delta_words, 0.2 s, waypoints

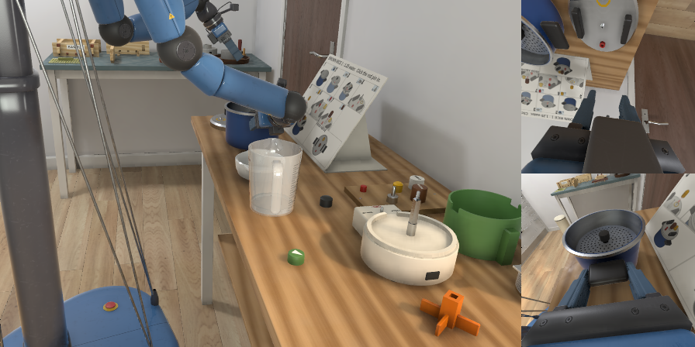R 31 395 1366, -27 46 84, 95 0 31, 64. L -69 247 1712, 61 79 10, -17 0 99, 45. Base. Camera 488, 2 37 93, 100 -5 0

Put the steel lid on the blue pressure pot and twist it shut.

R left 3 up 2 near 16 tipaway 1 cw 1 close 10 L left 1 up 1 near 1 tipaway 0 B500500500
